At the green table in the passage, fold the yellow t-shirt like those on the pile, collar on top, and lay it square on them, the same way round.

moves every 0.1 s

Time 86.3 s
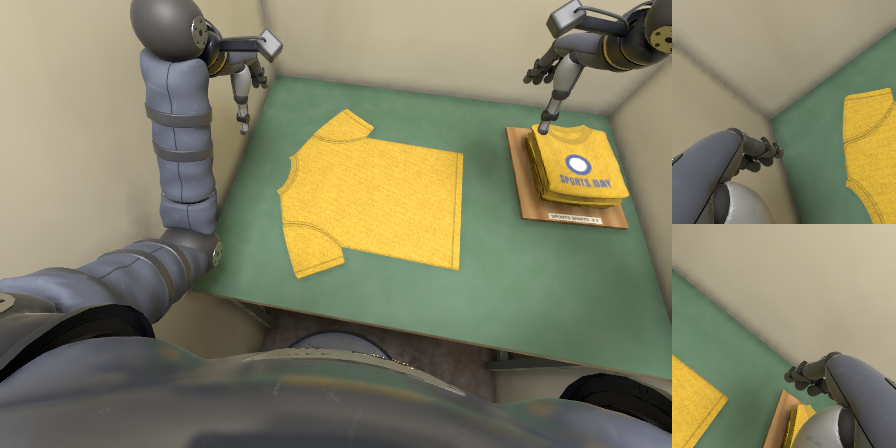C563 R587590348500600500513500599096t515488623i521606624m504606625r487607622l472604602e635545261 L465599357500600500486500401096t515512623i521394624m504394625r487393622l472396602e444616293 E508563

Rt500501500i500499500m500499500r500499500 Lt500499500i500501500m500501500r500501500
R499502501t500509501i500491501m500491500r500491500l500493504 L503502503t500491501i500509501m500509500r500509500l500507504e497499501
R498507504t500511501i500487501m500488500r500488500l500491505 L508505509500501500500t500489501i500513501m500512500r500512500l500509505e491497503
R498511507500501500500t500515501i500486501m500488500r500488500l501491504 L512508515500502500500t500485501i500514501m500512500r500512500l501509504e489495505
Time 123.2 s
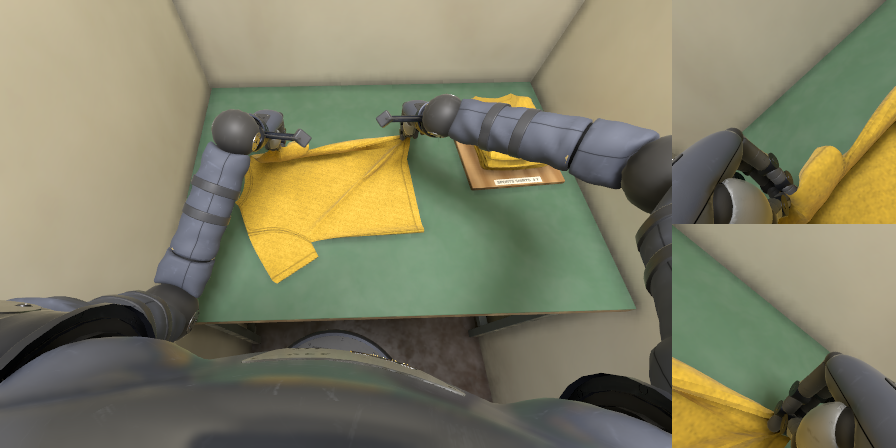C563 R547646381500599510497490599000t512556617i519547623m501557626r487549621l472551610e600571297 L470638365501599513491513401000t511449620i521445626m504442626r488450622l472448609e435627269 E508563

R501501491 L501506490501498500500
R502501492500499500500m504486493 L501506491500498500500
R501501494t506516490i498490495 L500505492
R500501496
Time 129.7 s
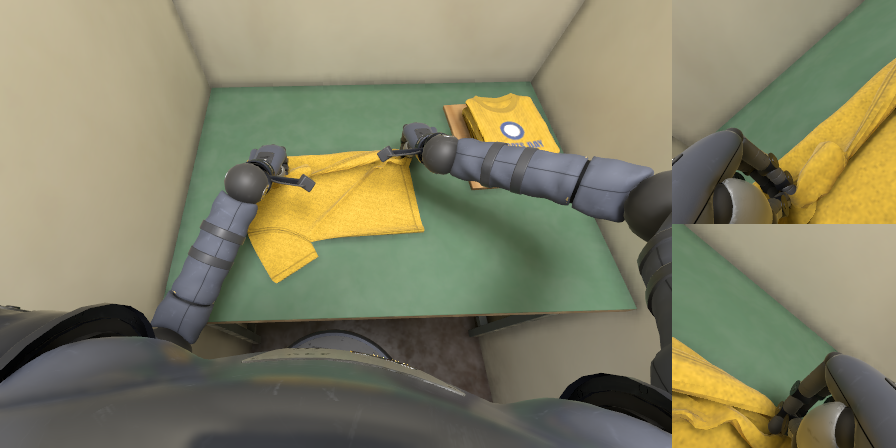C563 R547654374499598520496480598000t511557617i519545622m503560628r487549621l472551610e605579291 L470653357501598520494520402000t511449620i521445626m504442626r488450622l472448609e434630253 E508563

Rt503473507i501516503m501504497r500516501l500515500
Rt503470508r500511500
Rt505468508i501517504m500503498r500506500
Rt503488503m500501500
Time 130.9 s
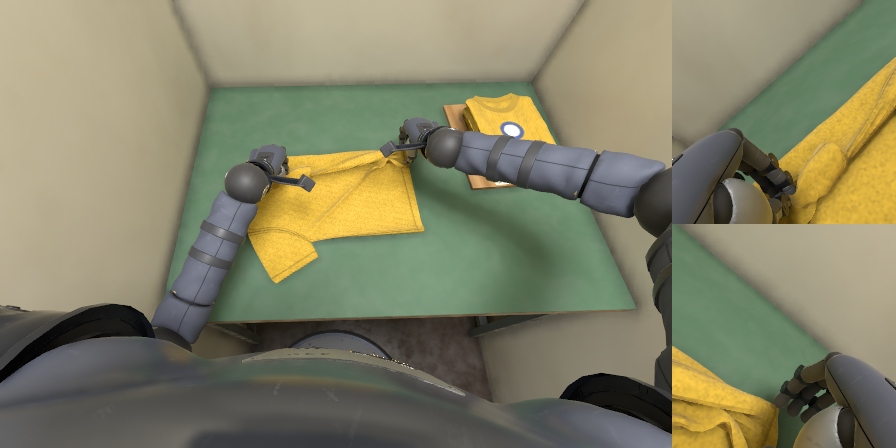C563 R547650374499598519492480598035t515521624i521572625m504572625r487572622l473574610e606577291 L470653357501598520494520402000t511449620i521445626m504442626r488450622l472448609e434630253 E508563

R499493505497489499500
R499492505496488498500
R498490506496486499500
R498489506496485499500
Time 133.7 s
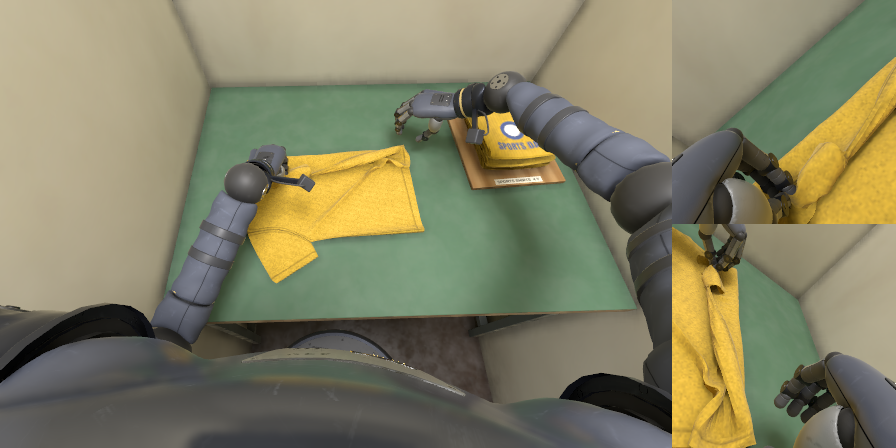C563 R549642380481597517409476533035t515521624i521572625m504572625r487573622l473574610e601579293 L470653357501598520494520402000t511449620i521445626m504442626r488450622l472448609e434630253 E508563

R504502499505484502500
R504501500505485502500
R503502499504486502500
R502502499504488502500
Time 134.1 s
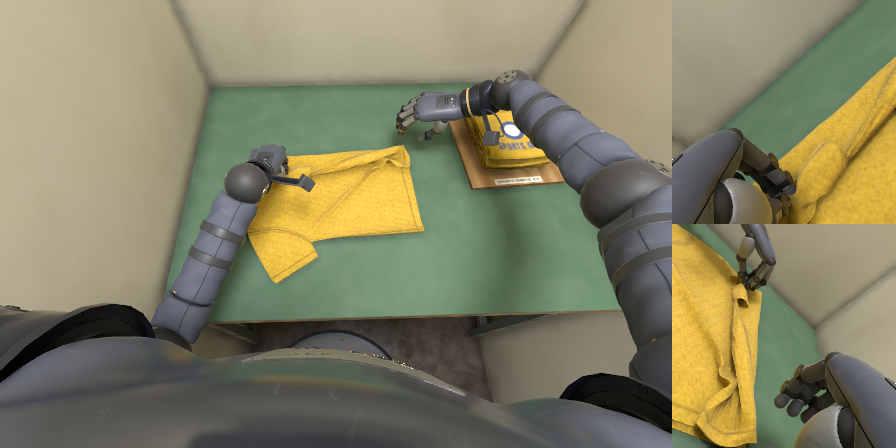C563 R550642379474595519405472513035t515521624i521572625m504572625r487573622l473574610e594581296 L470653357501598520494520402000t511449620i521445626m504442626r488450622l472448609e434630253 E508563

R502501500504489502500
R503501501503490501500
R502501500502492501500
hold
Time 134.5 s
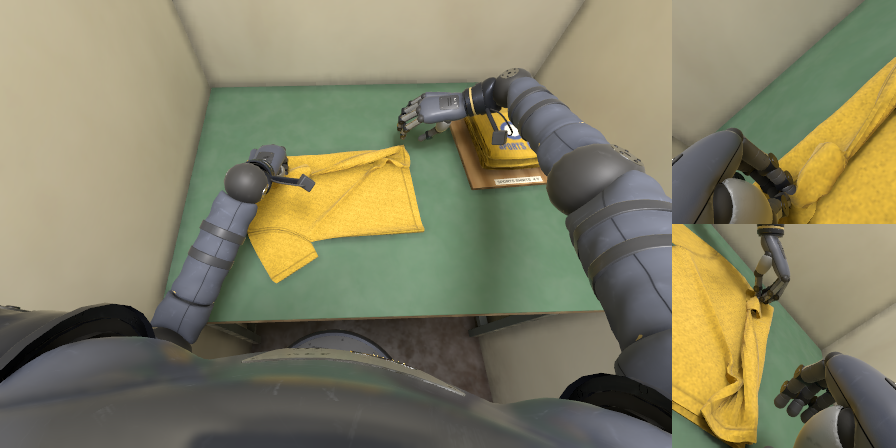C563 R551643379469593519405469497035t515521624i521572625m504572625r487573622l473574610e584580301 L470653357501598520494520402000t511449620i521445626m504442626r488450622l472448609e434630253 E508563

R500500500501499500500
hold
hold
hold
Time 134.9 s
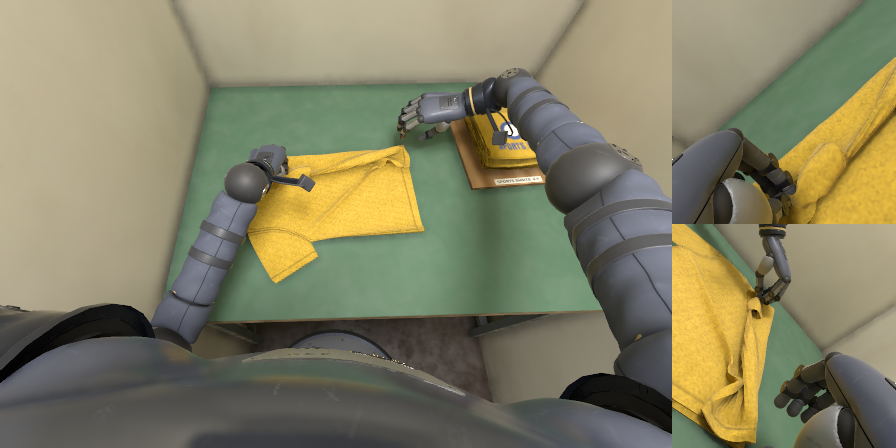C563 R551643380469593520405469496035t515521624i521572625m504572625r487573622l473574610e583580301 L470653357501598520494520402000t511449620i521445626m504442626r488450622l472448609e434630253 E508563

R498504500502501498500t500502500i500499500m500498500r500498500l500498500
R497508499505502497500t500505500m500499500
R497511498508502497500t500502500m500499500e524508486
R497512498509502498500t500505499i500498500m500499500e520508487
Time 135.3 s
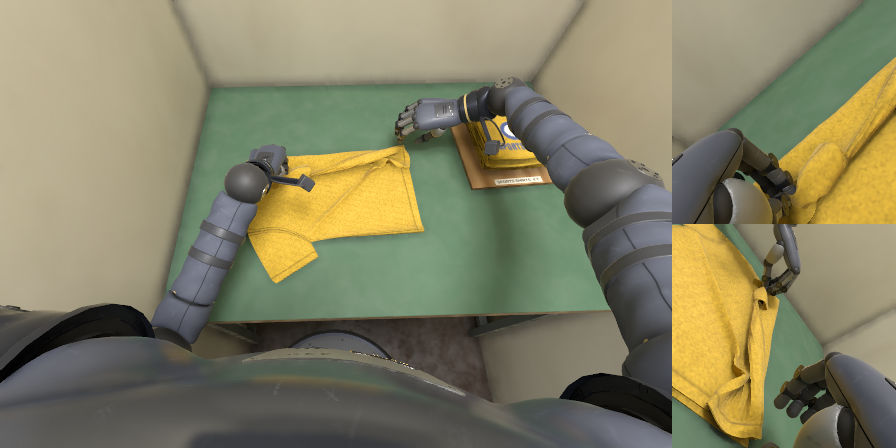C563 R550646380472592527404472496031t515525624i521571625m504571625r487571622l472573610e590583297 L470653357501598520494520402000t511449620i521445626m504442626r488450622l472448609e434630253 E508563

R496512499508502498500t500499500i500499500
R496510499507502498500
R497508500
R498508500
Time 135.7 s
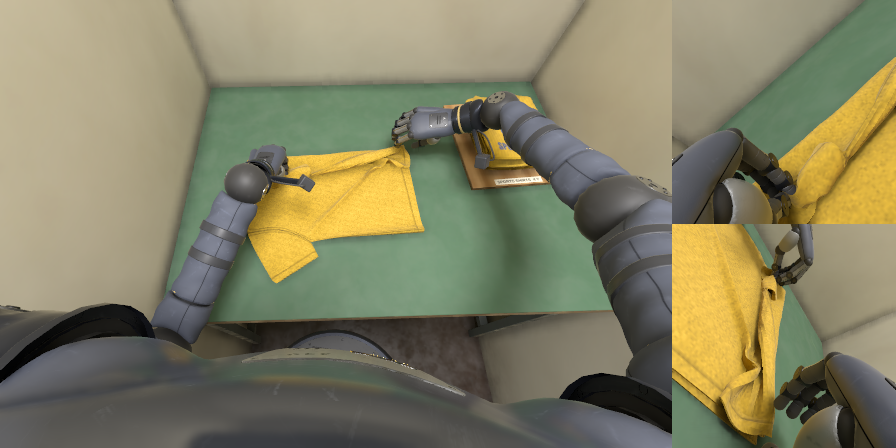C563 R549651380476590536403475496031t515524624i521570625m504570625r487571622l472573610e595586294 L470653357501598520494520402000t511449620i521445626m504442626r488450622l472448609e434630253 E508563

R497509500
R496508500
R494505499
R492501499
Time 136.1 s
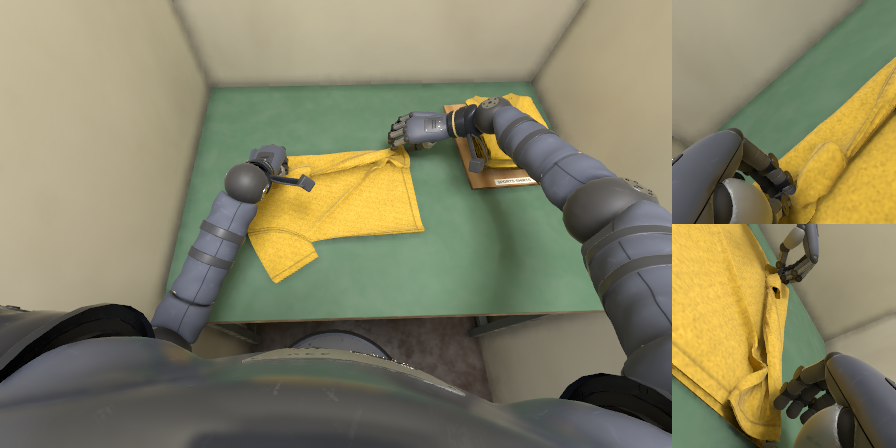C563 R547654379475590536403475496031t515524624i521570625m504570625r487571622l472573610e592588294 L470653357501598520494520402000t511449620i521445626m504442626r488450622l472448609e434630253 E508563

hold
R498500500
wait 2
Rt500502500i500498500m500498500r500498500l500498500
Rt500507499i500497500r500495500l500495500
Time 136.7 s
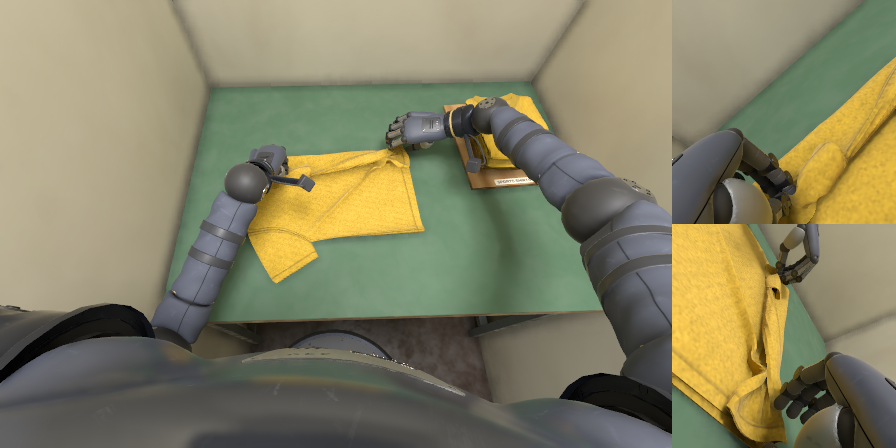C563 R546654379476590536403475496030t515524624i521569625m504570625r487570622l472572610e592588294 L470653357501598520494520402000t511449620i521445626m504442626r488450622l472448609e434630253 E508563

Rt501517496i500492498m500496499
Rt502522493i499489497m500494498r500495500l500495500
Rt502520493i499489497m500493498
R501500500t501512496r500496500l500496500
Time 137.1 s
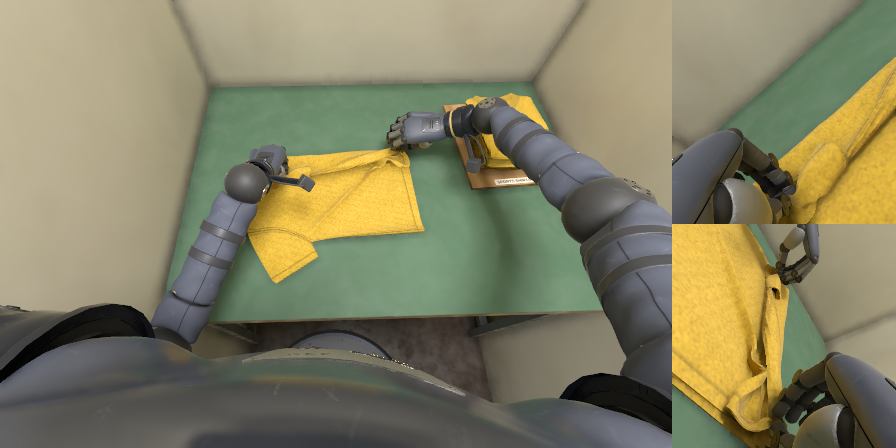C563 R546654379476590536403475496004t517542619i521560623m504564624r487565622l472567610e592588294 L470653357501598520494520402000t511449620i521445626m504442626r488450622l472448609e434630253 E508563

Rt501509497i500494498m500495499
Rt501510496i500491498m500495499r500496500l500496499
R500500500t501513494i500489497m500495499
Rt502514493i500487496m500495499r500497500l500497500
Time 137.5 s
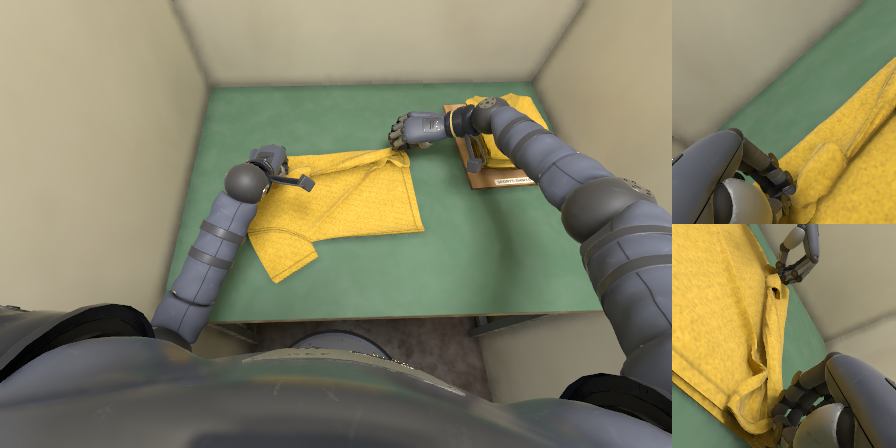C563 R546654379476590536403475496000t516549618i521559624m504557622r487560622l472562609e592588294 L470653357501598520494520402000t511449620i521445626m504442626r488450622l472448609e434630253 E508563

R501500500t502514493i499486495m500496499r500497499l500497500
Rt503512494i499486495m501495499r500497500l500497500
R501501500t503513493r500497500l500497500
Rt503514493i499485494m500495499r500497500l500497500
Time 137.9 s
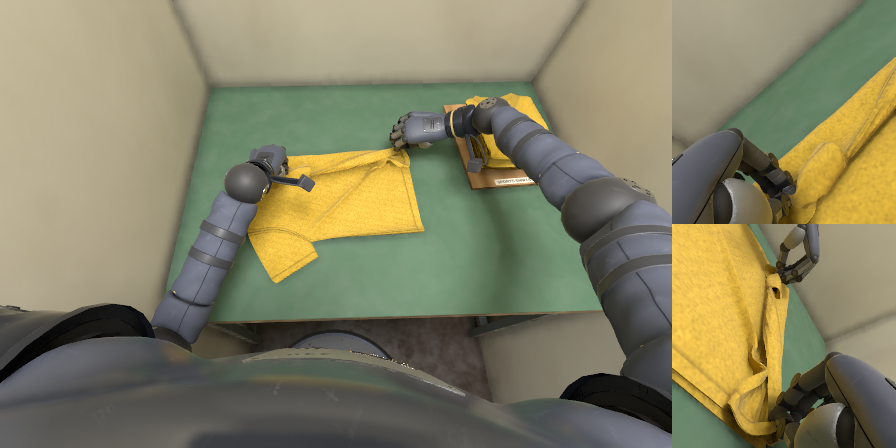C563 R546654380476590536403475496000t515552617i521556624m505555622r487557622l472559609e591588294 L470653357501598520494520402000t511449620i521445626m504442626r488450622l472448609e434630253 E508563

Rt503515492i499484493m500495498r500497500
Rm500494498l501498500
Rt504515492i499483493r500498500l501498500
Rt504515492
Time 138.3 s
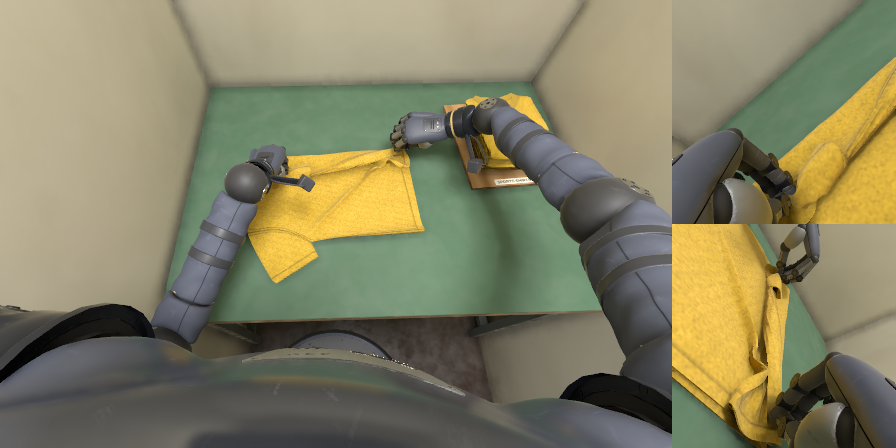C563 R546654379475590536403475496000t515553617i521556624m504554623r487554622l473556609e591588294 L470653357501598520494520402000t511449620i521445626m504442626r488450622l472448609e434630253 E508563

R500499500500501499500i499483493m501494498
R500496501500502499500t501489507i502498501m500499502r500494500l500495500
R499494502500503499500i501497501
R499492503499504498500t500491505i500496500m500497501l500495500
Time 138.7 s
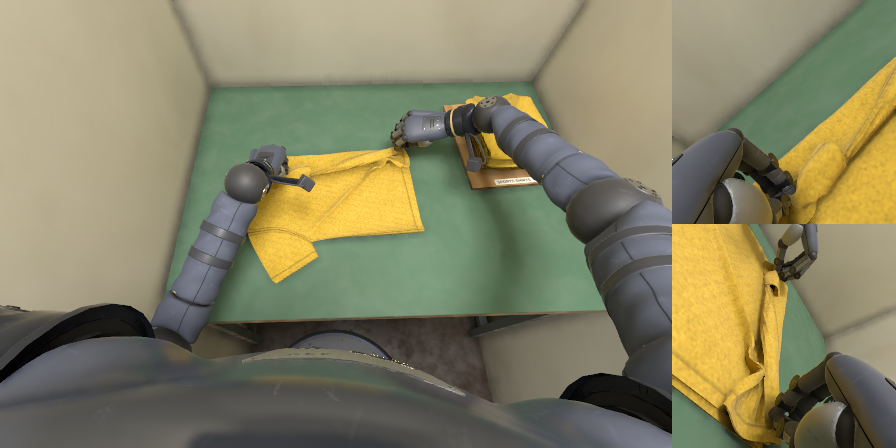C563 R546653380478590537403476499000t515549622i522557626m504554625r487549622l472551609e593587293 L470653357501598520494520402000t511449620i521445626m504442626r488450622l472448609e434630253 E508563

R499490504498505497500t500497503i499492499m500495500
R499488504499505497500t500502501i500493499m500495500
R499489504499505497500i500493498m500495500
R500492503499504498500t501509496i499492497m500497498
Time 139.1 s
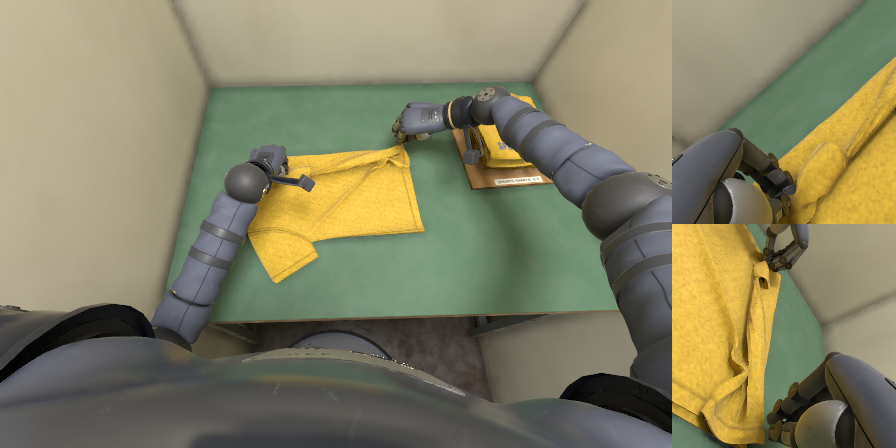C563 R546649381484592536402480506000t515543625i521553626m504550626r487547622l473549609e596584294 L470653357501598520494520402000t511449620i521445626m504442626r488450622l472448609e434630253 E508563

Rt500500499i499498499m500501499r500504500l500504500
Rt501502499i499497499m500501499
R500500500t503522490i499487494m501495497r500503500
Rt504526488i499485493m501493496
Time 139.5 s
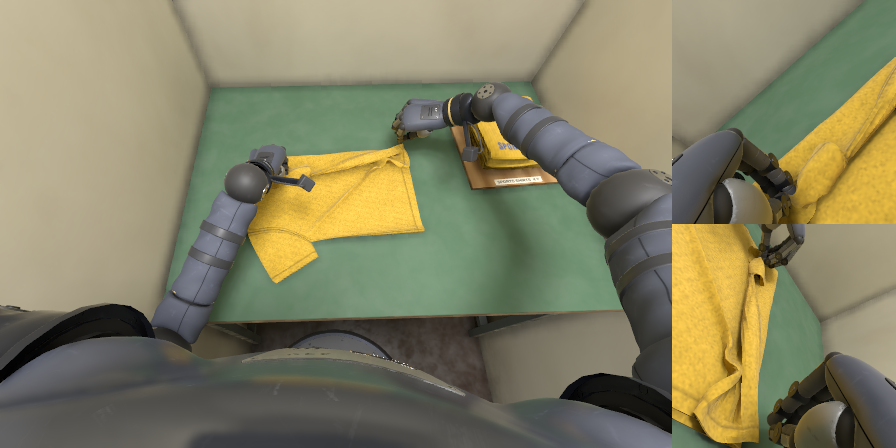C563 R546647382486592536402482508000t514544624i521552626m504550625r487551622l473553609e597583294 L470653357501598520494520402000t511449620i521445626m504442626r488450622l472448609e434630253 E508563

Rt502517493i499489496m501496498
Rt502509496i498493498m500497499
Rt500501499i497497499m500499500
Rt500498500i498498499m500499500
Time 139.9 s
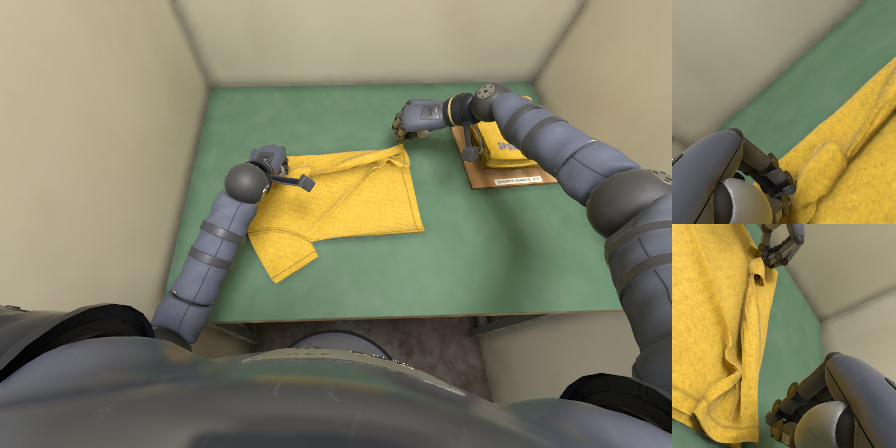C563 R546647382486592536402482508000t514545624i522552626m504550625r487551622l473553609e597583294 L470653357501598520494520402000t511449620i521445626m504442626r488450622l472448609e434630253 E508563

Ri499498499
Rt501502499
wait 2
R499500499500498499500t500503499
R497500498500495498500t500499500i500501500m500503500r500504500l499503500
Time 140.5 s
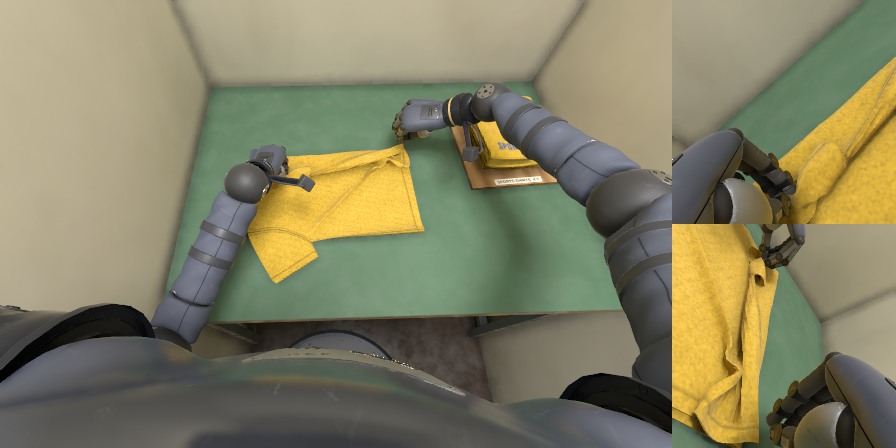C563 R546647382486592536402482508000t514543624i522552626m504550625r487551622l473553609e597583294 L470653357501598520494520402000t511449620i521445626m504442626r488450622l472448609e434630253 E508563

R496501498501493497500t500489501i500510501m500508501r500508500l498510501
R496501498501492496500t500481500i501515501m500517500r500517500l499514500
R496501498501491495500t500482500i500516501m500513500l501515500
R495501497501490495500i500511499m500512499r500511500l502508499
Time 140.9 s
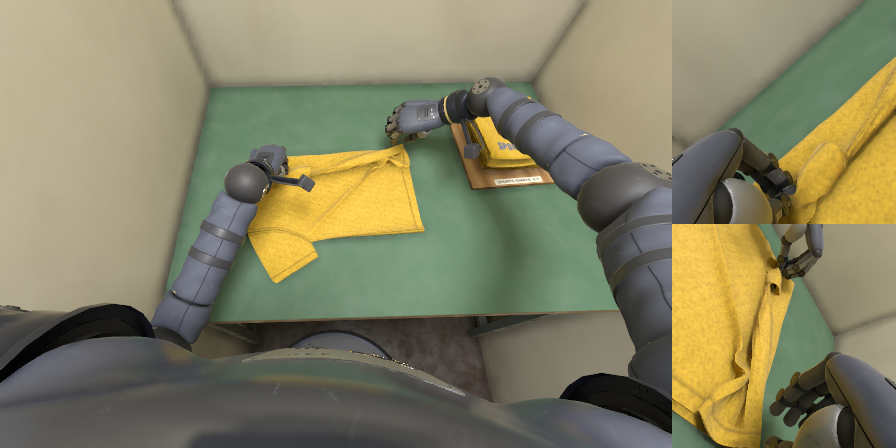C563 R544648381487593535401488495022t514528624i522565627m504564626r487565622l471566610e593582296 L470653357501598520494520402000t511449620i521445626m504442626r488450622l472448609e434630253 E508563

R494502497500490496500t501495500i499505499l501506500
R495502497500490496500
R495501497501491496500t501500500i499500499l500502500
R495501497501492496500
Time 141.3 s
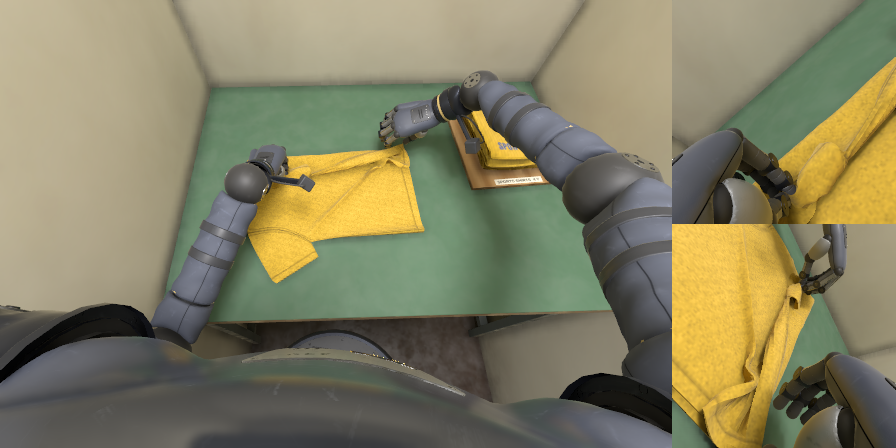C563 R542649380487593534402494480032t515523624i521570626m504570625r487570622l472572609e589581299 L470653357501598520494520402000t511449620i521445626m504442626r488450622l472448609e434630253 E508563

R496501498500493496500
R497501499500494497500
R498503499
R500506499
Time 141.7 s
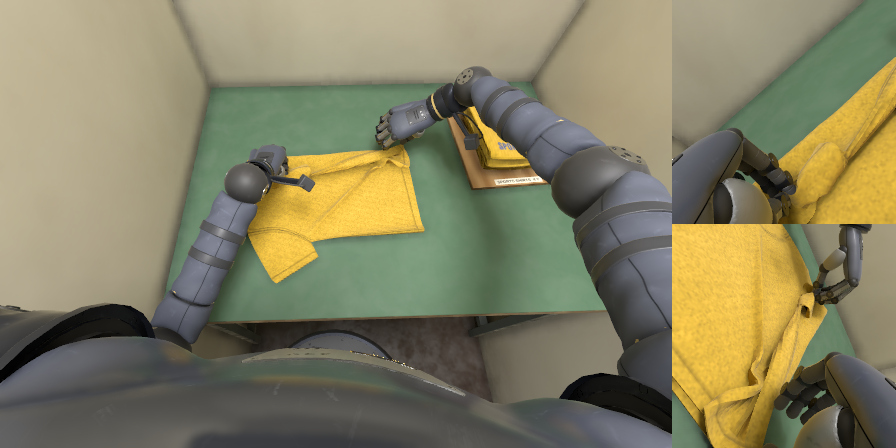C563 R541650379488593534404498472031t515524624i521570625m504570625r487570622l472572609e585581300 L470653357501598520494520402000t511449620i521445626m504442626r488450622l472448609e434630253 E508563

R500508499
R500509500
R500509500
R500509500i500501500r500498500l500498500
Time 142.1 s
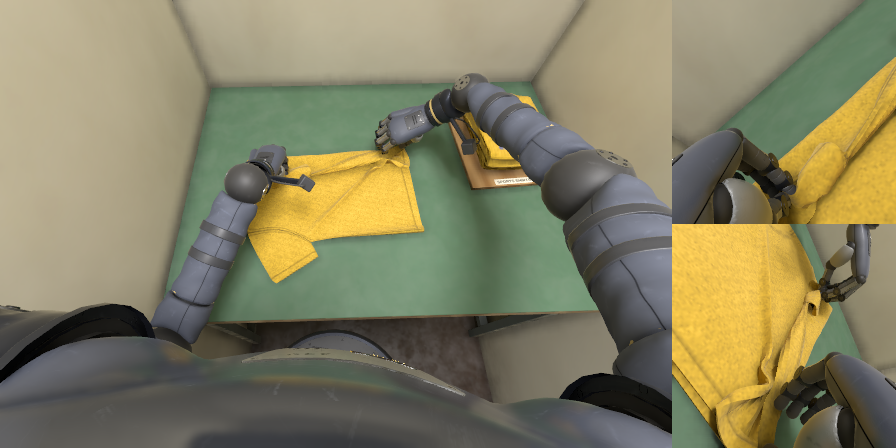C563 R541653379488593534404498472031t515524624i521570625m504570625r487570622l472572609e583582300 L470653357501598520494520402000t511449620i521445626m504442626r488450622l472448609e434630253 E508563

R500508500t500504500i500499500m500499500r500496500l500495500
R499507500t501509499i500496500m500498500r500496500
R500504500t501510498i500495499m500497499
Rt501507499r500497500l500498500
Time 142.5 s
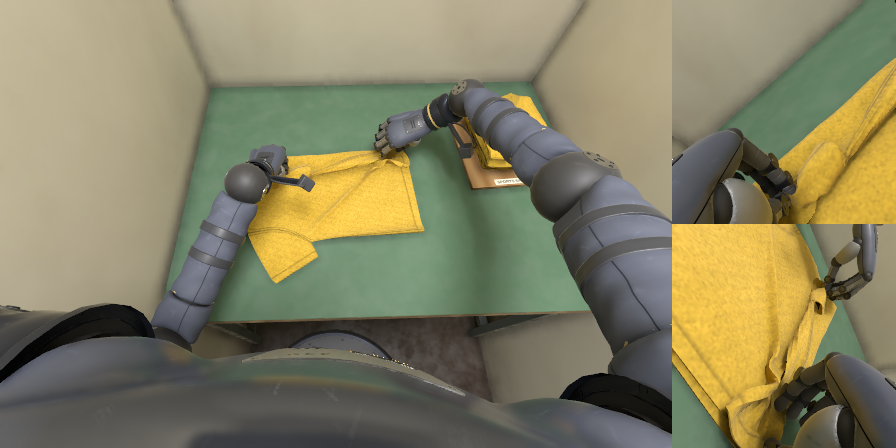C563 R540656379488593534404498472022t515530623i521568625m504568625r487566622l472567609e580583301 L470653357501598520494520402000t511449620i521445626m504442626r488450622l472448609e434630253 E508563

Rt500502500i500497500m500498500r500497500l500498500
Rt500497501i500499501
Rr500498500l500498500
Rm500499500r500498500l500498500
Rl500498500
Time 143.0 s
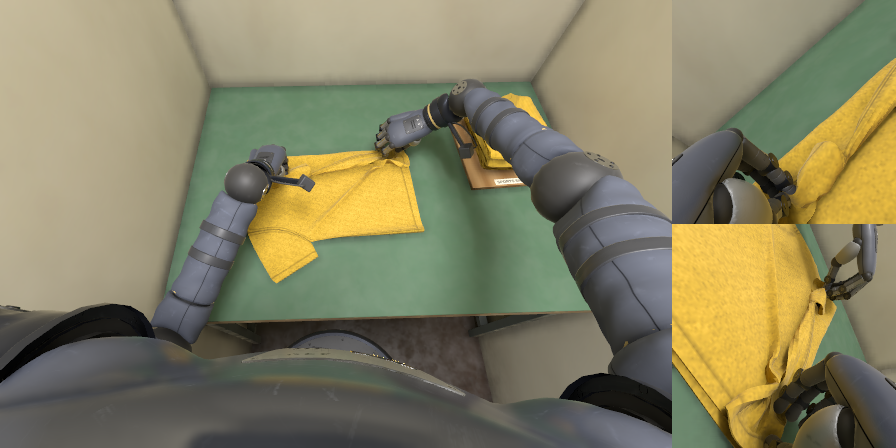C563 R540656379488593534404498472020t516531623i521566625m504566625r487563622l472565609e580583301 L470653357501598520494520402000t511449620i521445626m504442626r488450622l472448609e434630253 E508563

hold
Rt500498501
R500501500m500500501r500503500l500503500
Rt500501500i500498499r500499500l500499500
R500502500t501510498i500494499m500498500
Rt501517495i500490498m500495498
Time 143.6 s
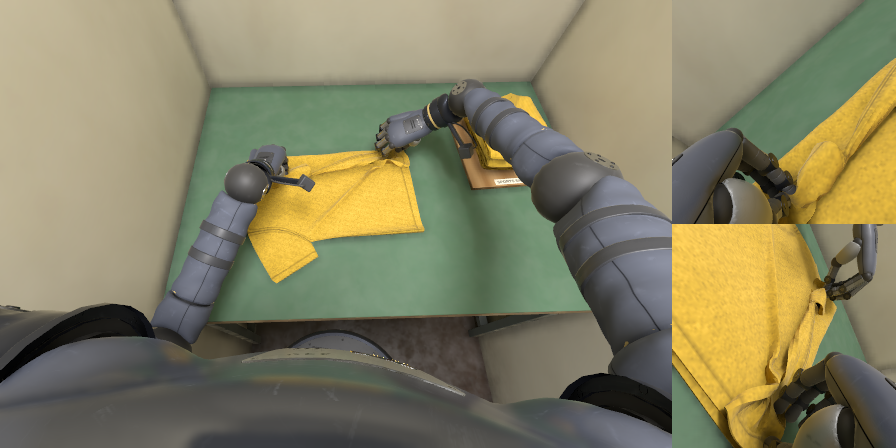C563 R540656379488593534404498472021t515530624i521565625m504566626r487562622l472564609e580584301 L470653357501598520494520402000t511449620i521445626m504442626r488450622l472448609e434630253 E508563

R500501500t501514496i500491498
Rt501511497i500492498m500496499r500498500l500498500
Rt501506498i500493498m500497499
R500501500t501509496i500491497m500496499r500497500l500498500
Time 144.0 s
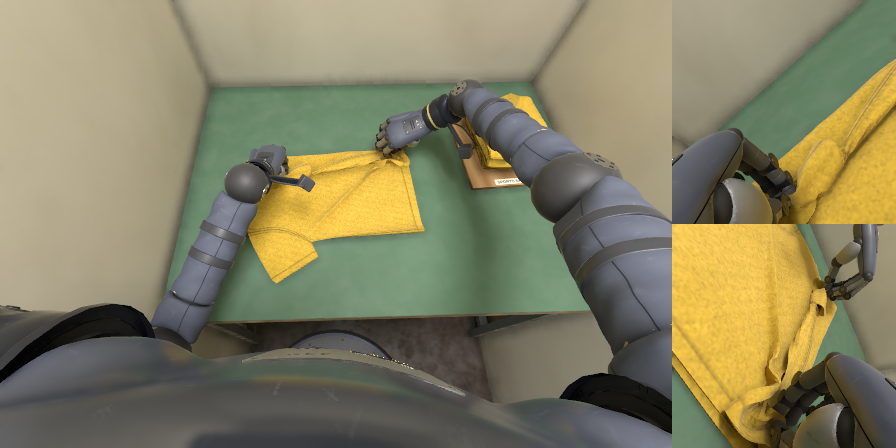C563 R540656379488593534404498472001t516544620i521559624m504561624r487560622l472562609e580584301 L470653357501598520494520402000t511449620i521445626m504442626r488450622l472448609e434630253 E508563

Rt502513494i499489496m500494498l500498500
Rt502517492i499487495m501494498r500498500
R500501500t503520490i499484494m501493498l500498500
Rt503521489r500499500
R499501500i500483493m500492497r500498500l501498500
Rt503522488i499482493m500492497r500498500
R500501500i499482493r500498500l500498500
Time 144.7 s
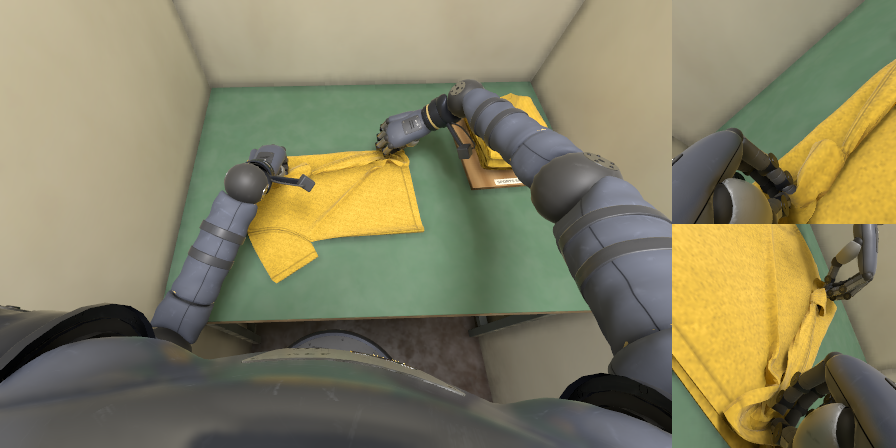C563 R540656379488593534404498472000t516546620i521559624m504557624r487555622l473558609e580584301 L470653357501598520494520402000t511449620i521445626m504442626r488450622l472448609e434630253 E508563

Rm500493497
Rt504522488i500481493r500499500l500498500
Rm501494497r500499500
Rt504522488i498480492m501495498r500498500
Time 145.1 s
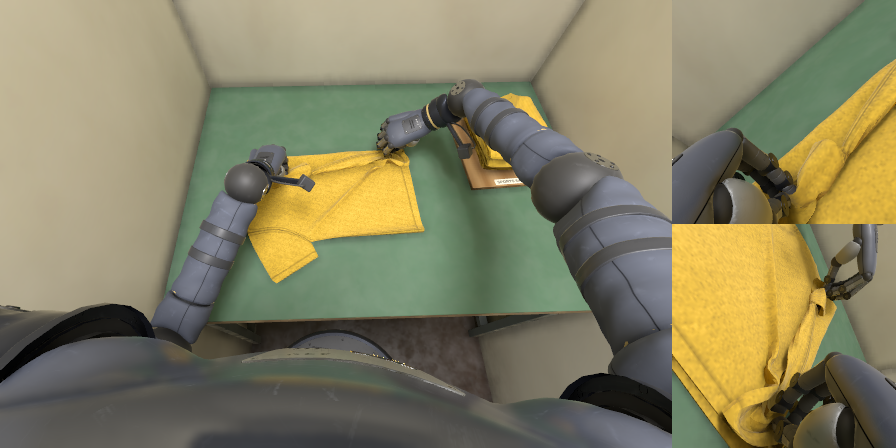C563 R540656379488593534404498472000t516548620i522558625m504553622r487554622l472556609e580584301 L470653357501598520494520402000t511449620i521445626m504442626r488450622l472448609e434630253 E508563

Rm500496499l500499500
Rl500499500
Rt506520489r500499500
Rt506520489i503478491l500499500
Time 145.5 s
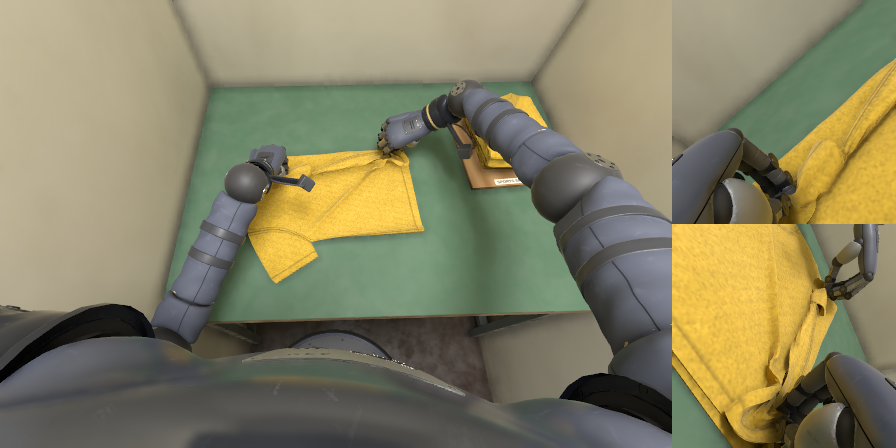C563 R540656379488593534404498472000t513550619i516560626m504551622r487552622l472554609e580584301 L470653357501598520494520402000t511449620i521445626m504442626r488450622l472448609e434630253 E508563

R499498501t506520489
R500495502500502500500m501497499
R500493503500503500500m501497499r500499500l500499500
R501491504500504500500i499476491
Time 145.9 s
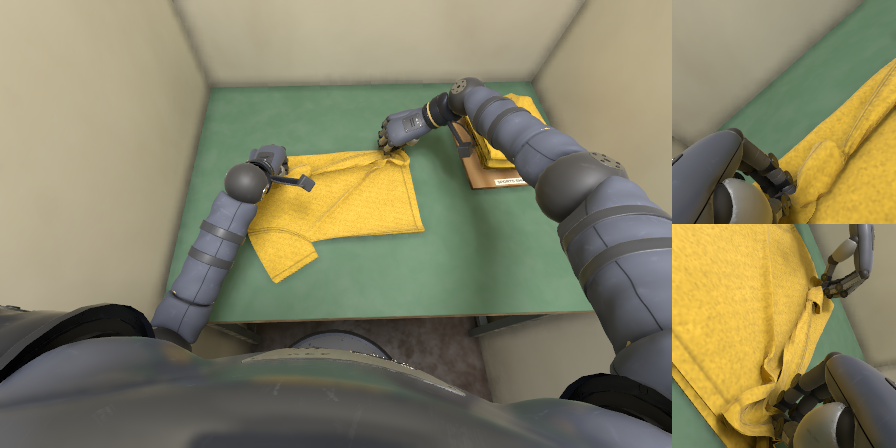C563 R540654379489593534403498475000t517550619i521560626m504550622r487552622l472554609e582583300 L470653357501598520494520402000t511449620i521445626m504442626r488450622l472448609e434630253 E508563

R500489504500504500500t503520489
R501489504500504500500e509491500
R501490503500504500500t502522488i498476490m500497499r500499500l500499500
R501492503500503500500
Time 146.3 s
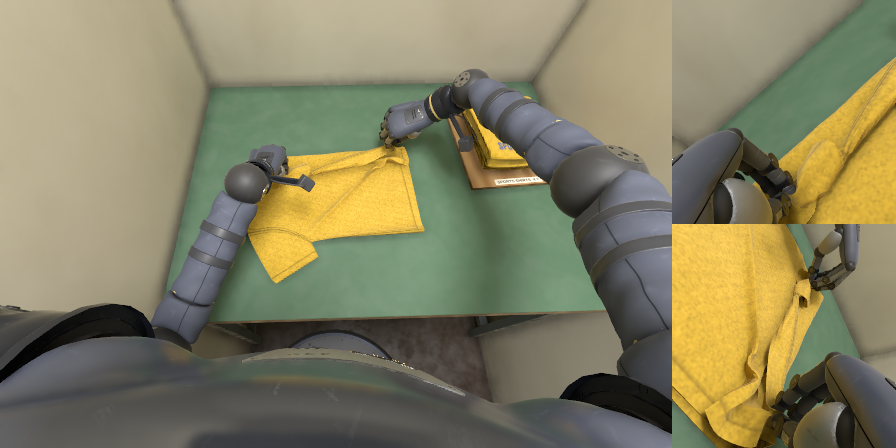C563 R541650381492593534402498481000t517551620i521560627m505549622r487551622l472553609e586580300 L470653357501598520494520402000t511449620i521445626m504442626r488450622l472448609e434630253 E508563

R500495502i498475489r500499500
Ri499474489m500496498r500499500l500499500
hold
Rt503522487
hold
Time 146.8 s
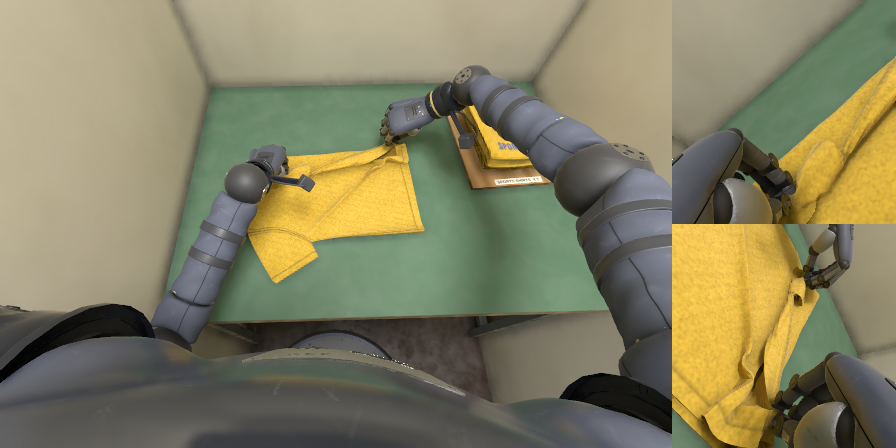C563 R541649382492593535402498482000t517551620i523560627m504547622r487550622l472551609e586580301 L470653357501598520494520402000t511449620i521445626m504442626r488450622l472448609e434630253 E508563

hold
R500498501500502500500 L500494503e494498508
R500496502500504500500 L500489506499500500500e493497514
R500495503500504500500 L499485509498500500500
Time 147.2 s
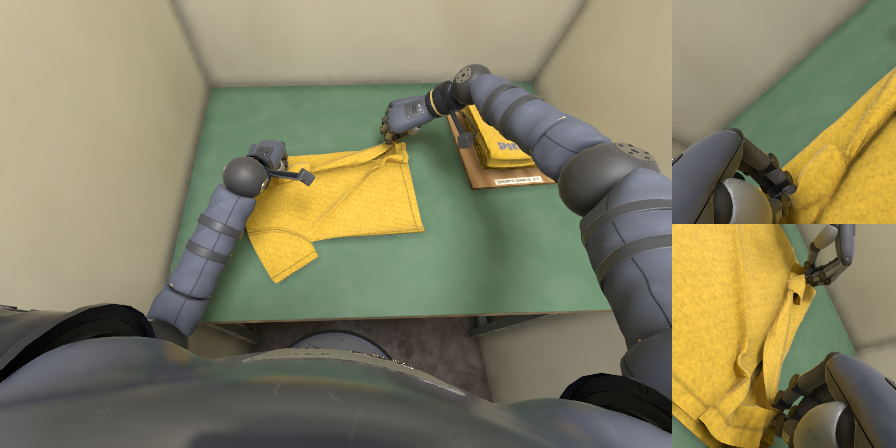C563 R541648382493593535401498485000t517551620i523560627m504547621r487550622l472551609e587579300 L470650358501598519494519402000t511449620i521445626m504442626r488450622l472448609e432629256 E508563

R500494504501504500500 L500484510498500500500
R500493504501505500500 L500483512498500500500
R499494504500506500500 L500483514498500500500
R499494505500506499500 L499484516498500500500
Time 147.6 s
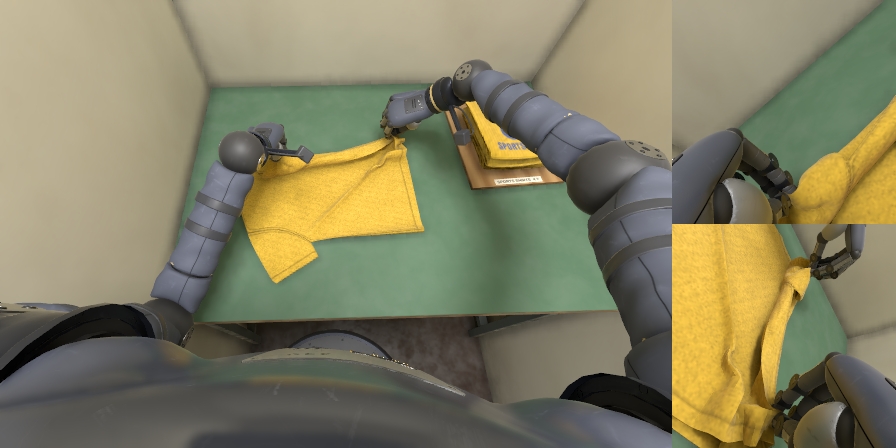C563 R540645384496593536400498492000t517551620i523560627m504547621r487550622l472551609e589578300 L470644363501599517493517402000t511449620i521445626m504442626r488450622l472448609e433628264 E508563

R499494506500507499500 L499485517498500500500
R500494506500507500500 L499486519497500500500
R500495506500507500500 L499489520
R500496507500506500500 L500491521498500500500
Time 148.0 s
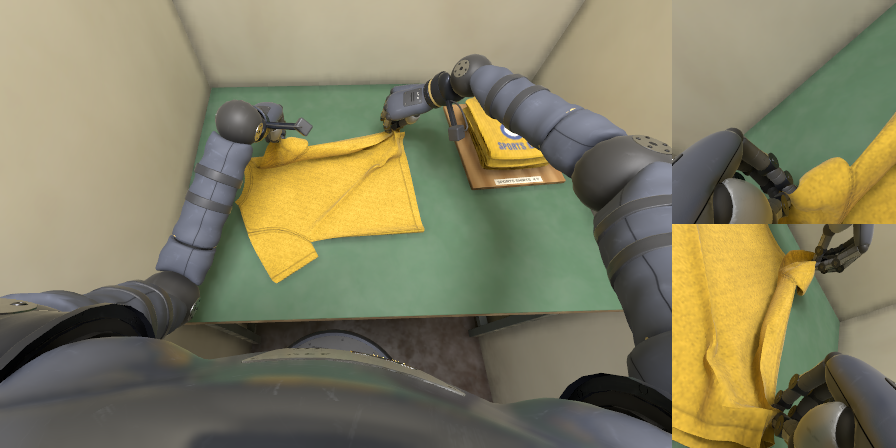C563 R540643387500593536400499502000t517551620i523560627m504547621r487550622l472551609e589576301 L470638371501599513493513401000t511449620i521445626m504442626r488450622l472448609e435625274 E508563

R499497507500506500500 L499493522498500500500e499488525
R499498506500506500500 L499496522498500501500e497487524
R499498506500506499500 L498498521498500501500
R499499506500506499500 L499499519498500500500
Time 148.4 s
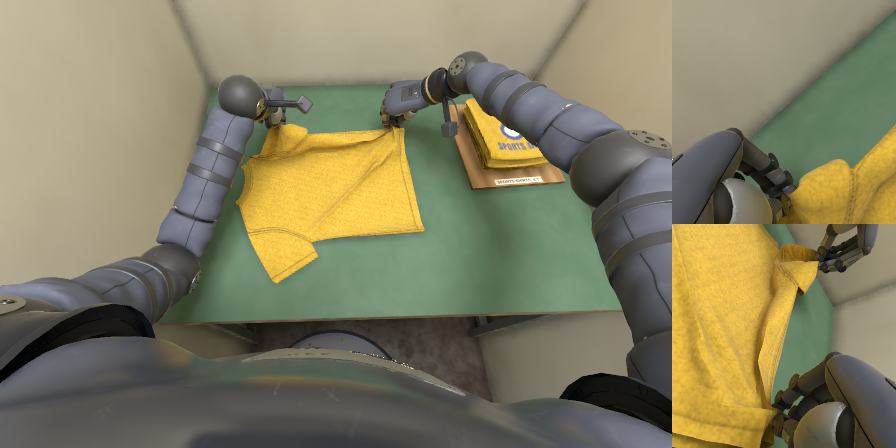C563 R540642389504593535401500511000t517551620i523560627m504547621r487550622l472551609e588575301 L469636380500600509493509401000t511449620i521445626m504442626r488450622l472448609e435620284 E508563

R500500505500505500500 L499500518498499500500
R500500504500504500500 L499502516
R499500504501504500500 L500502513499500500500
R499499503 L500501507
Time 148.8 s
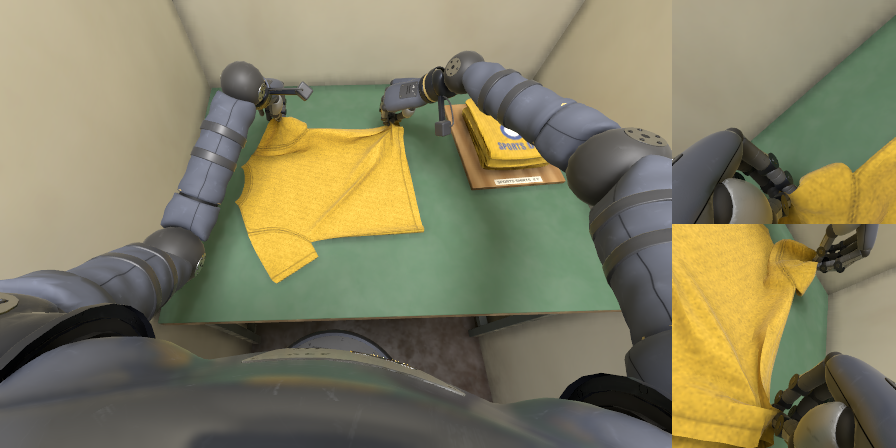C563 R540642392507593536402500519000t517551620i523560627m504547621r487550622l472551609e587575302 L469637388500600506494506400000t511449620i521445626m504442626r488450622l472448609e437616290 E508563

hold
hold
hold
hold
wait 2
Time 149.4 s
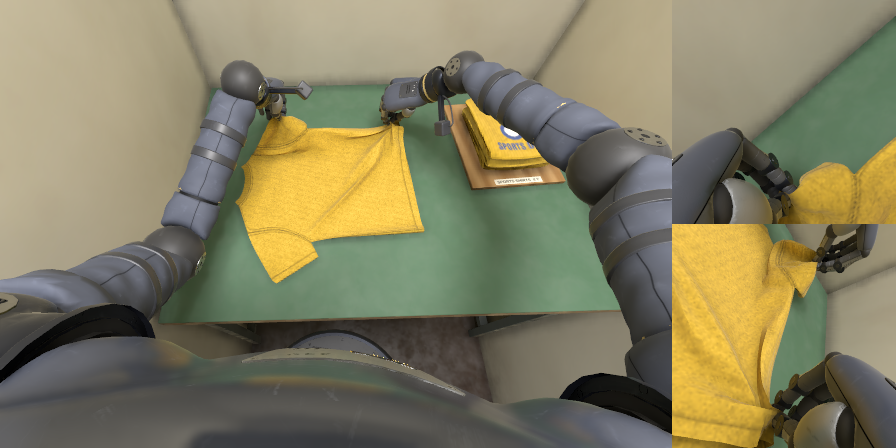C563 R540642392507593536402500519000t517551620i523560627m504547621r487550622l472551609e587575302 L469637388500600506494506400000t511449620i521445626m504442626r488450622l472448609e437616291 E508563

hold
hold
Le506502499
L500500500e511504498
Le509503498
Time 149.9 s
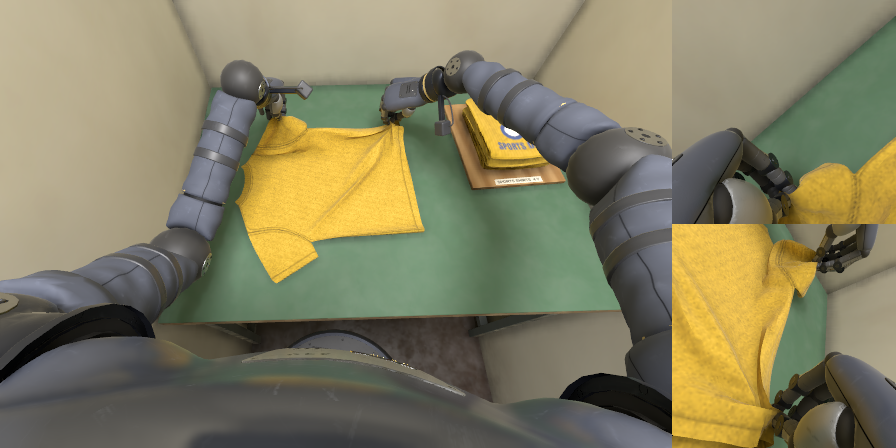C563 R540642392507593536402500519000t517551620i523560627m504547621r487550622l472551609e587575302 L469637388501600506494506400000t511449620i521445626m504442626r488450622l472448609e439617290 E508563

hold
hold
hold
R500500495 L500499495
